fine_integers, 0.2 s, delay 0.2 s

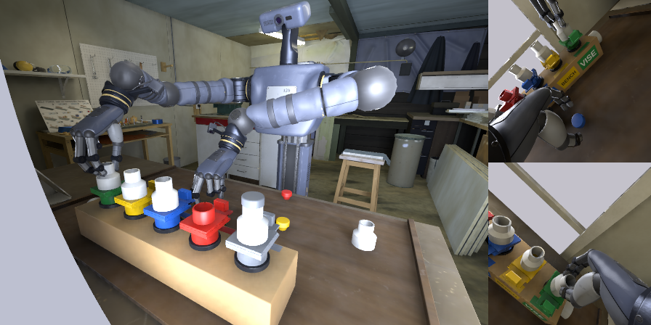R 735 -146 168, 2 3 -100, 99 17 3, 19, tips 16 27 124, 24 61 125, 5 61 124, -10 43 56, -22 42 51. L 561 -4 57, 0 0 -100, -98 18 0, 55, tips 15 -12 124, 23 -82 126, 6 -81 125, -10 -40 66, -22 -39 59. Base. Camera 972 344 321, -82 -49 -29, -51 86 0
73495,-14646,16776,-20233,-24019,-586,1943,1580,2652,12421,2395,6056,12484,526,6134,12412,-978,4255,5584,-2184,4152,5096,56106,-385,5730,-20092,24118,-41,5457,1490,-1177,12435,2325,-8167,12576,607,-8100,12538,-971,-4028,6557,-2154,-3869,5912,0,0,0

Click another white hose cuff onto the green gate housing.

73521,-14667,17147,-20214,-24013,-543,2457,1578,2306,12447,2427,6387,12528,525,6433,12448,-1018,4229,5607,-2113,4072,5166,56121,-413,3662,-20093,24121,-26,3934,1499,-1913,12439,2324,-7207,12578,604,-7224,12538,-974,-4033,6543,-2104,-3852,5820,-5,0,-6
